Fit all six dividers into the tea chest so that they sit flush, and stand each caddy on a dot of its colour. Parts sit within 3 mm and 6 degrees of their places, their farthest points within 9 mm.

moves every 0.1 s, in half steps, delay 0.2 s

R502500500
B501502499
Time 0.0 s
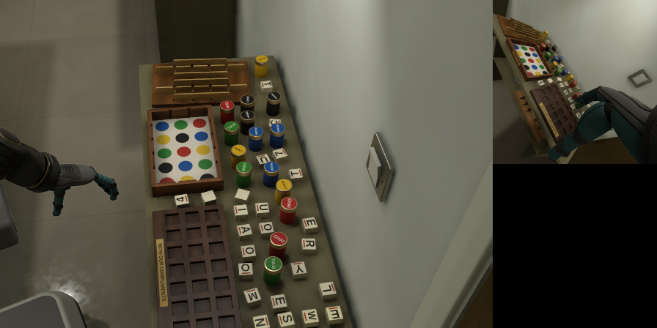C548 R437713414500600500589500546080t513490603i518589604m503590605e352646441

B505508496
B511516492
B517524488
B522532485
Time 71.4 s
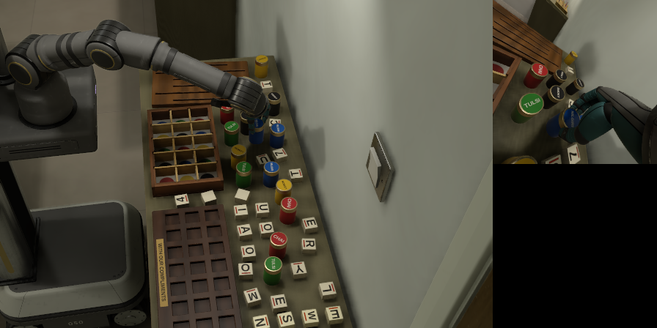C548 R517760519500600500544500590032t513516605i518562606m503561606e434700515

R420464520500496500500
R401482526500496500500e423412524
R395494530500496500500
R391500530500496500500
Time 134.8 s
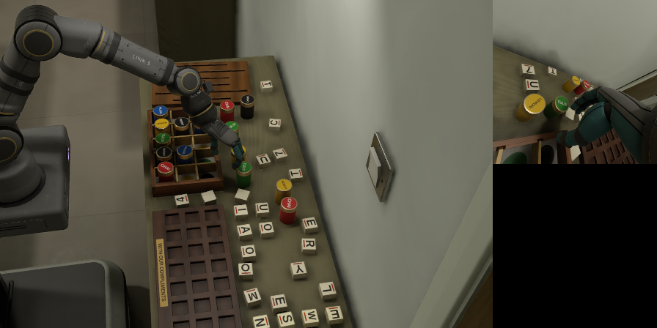C548 R504762486500600500583500445046t513510605i517568605m503569606e412681490

R605502454500496498500
R593508458500496500500
R581514466500496500500
R557514475
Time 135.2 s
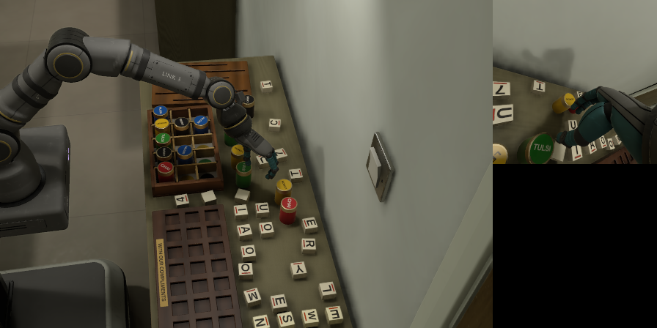C548 R521762479500600500585500447046t513510605i517568605m503569606e423690486

R536512485500498498500
R518506492
hold
hold
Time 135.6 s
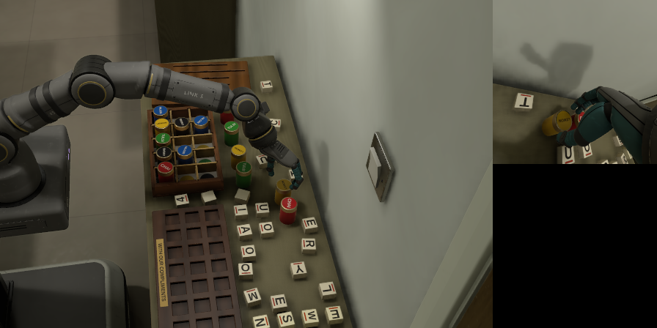C548 R533765474500600500586500448046t513510605i517568605m503569606e433703482

hold
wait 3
R498498500
hold
hold
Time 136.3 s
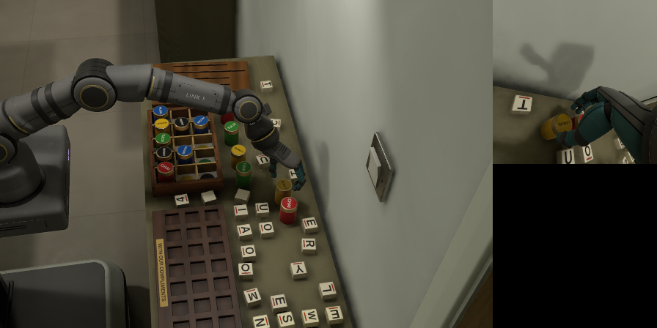C548 R534765474500600500586500449046t513510605i517568605m503569606e433703482

hold
R500514498
R500528498
R498534498
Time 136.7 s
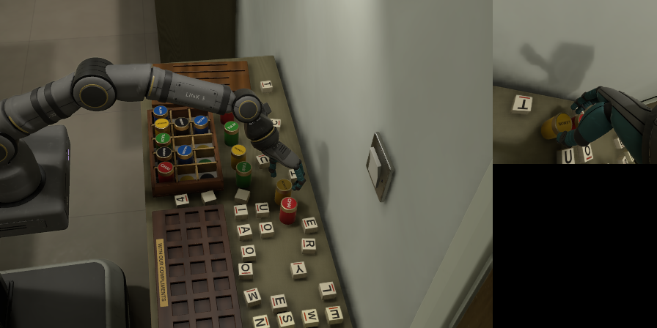C548 R533765474500600500586500449046t513510605i517568605m503569606e432702482

R498526500t500503500i500497500m500497500
R500516500t500506500i500495500m500494500
R500510500i500495500
Rt500505500i500495500m500494500
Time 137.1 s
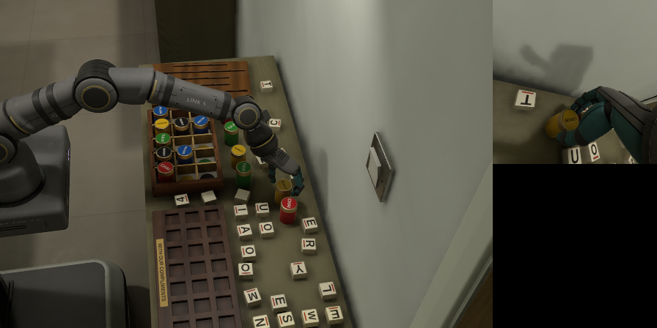C548 R533770474500600500586500448043t513511605i517567605m503568606e433704482

Rt500505500i500495500m500494500
Rt500500499i500499500m500494500
R500498498t500504499i500498499m500499499
R500490498t500510498i500495499m500498498
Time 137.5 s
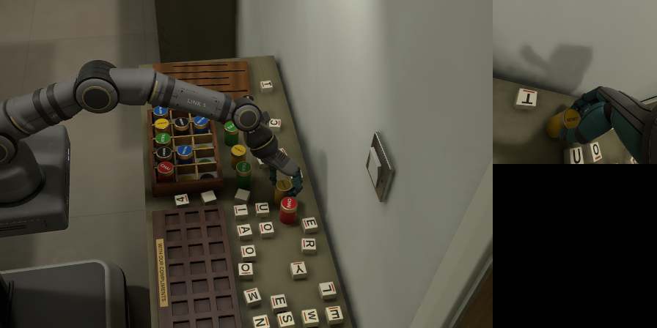C548 R533771474500600500586500449034t513515605i518562606m503561606e433704482

R500478500t501515497i500493498m500497498
R496454500i500492499
R490436502m500495499
R470428505500502500500
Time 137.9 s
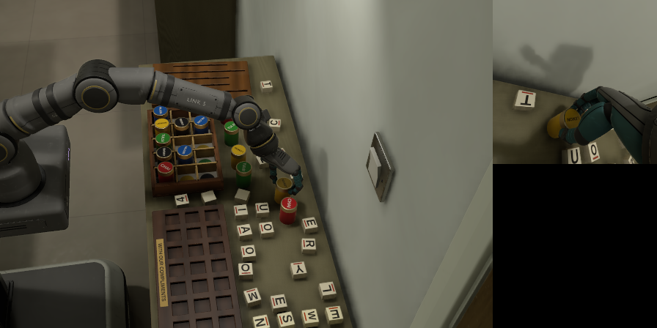C548 R533768474500600500586500449032t513516604i518562605m503561605e433703482

R446436511
R418454518500504500500
R399472522500504502500
R389488523500506502500
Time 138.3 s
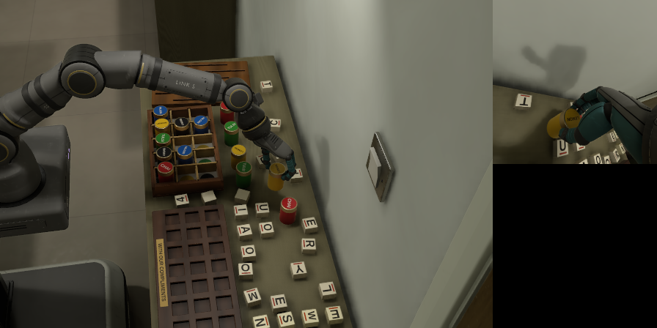C548 R525756476501600500585499448032t513517604i518562605m503561605e424690484

R387496523
R385500523500504502500
R387500523500504502500
R387502523500506502500
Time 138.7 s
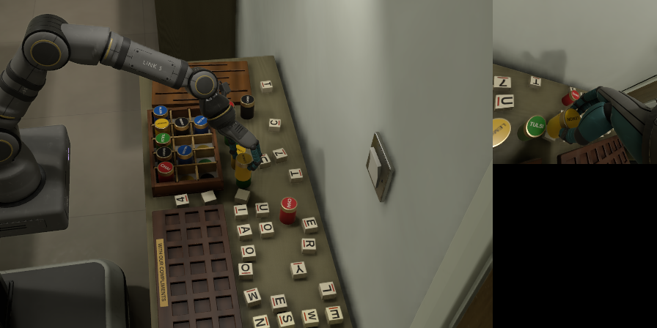C548 R507755480501600500584500445032t513517604i518562605m503561605e412680486

R389504523
R399508522500504502500
R416514518500504502500
R442516513500504502500
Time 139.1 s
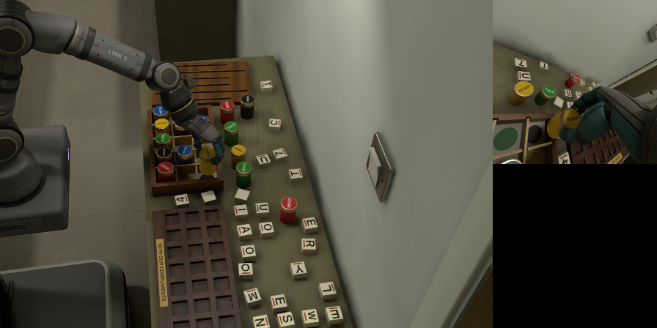C548 R486755484501600500582500443032t513517604i518562605m503561605e397671485

R462514509
R482506504
hold
R500500500
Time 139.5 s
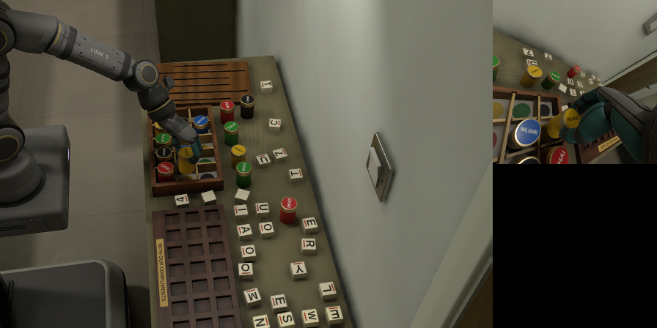C548 R475758486500600500581500442032t513517604i518562605m503561605e389669481

hold
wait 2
R500516498500500498500
R500534498502500494500
R500546500502500494500
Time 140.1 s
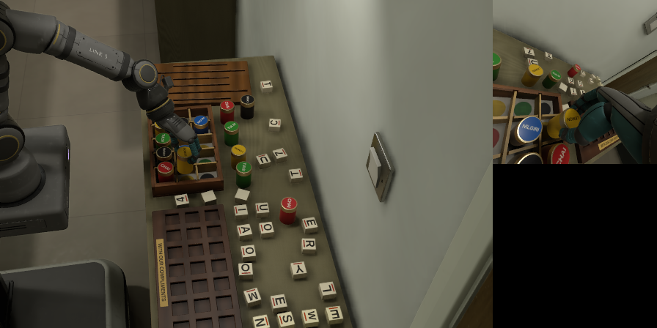C548 R475758487500600500581500442032t513517604i518562605m503561605e389668481

R502548500502500494500
R502542498
R500534498t500509499i499493499m501496499
R500520498t500503500i500498500m500499500
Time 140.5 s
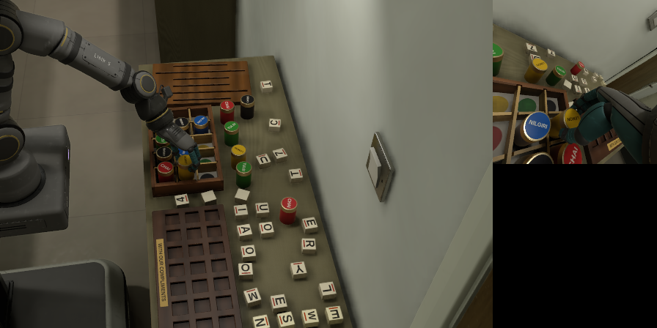C548 R475766487503600501581498442032t513517604i518562605m503561605e391669484

Rt500499500i500501500m500501500
Rt500499500i500502500m500502500
Rt500499500i500502500m500502500
R502492500t500498500i500502500m500503500
R502480498t500495500i500505500m500506500
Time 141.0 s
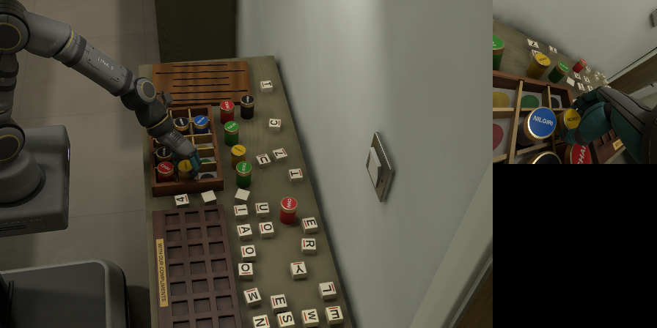C548 R475769486504600502581498441036t513515604i518563606m503563606e394671486

R512466492500496500500
R526458487500492500500t500497500
R555466475500486502500t500499500
R579480466500482502500
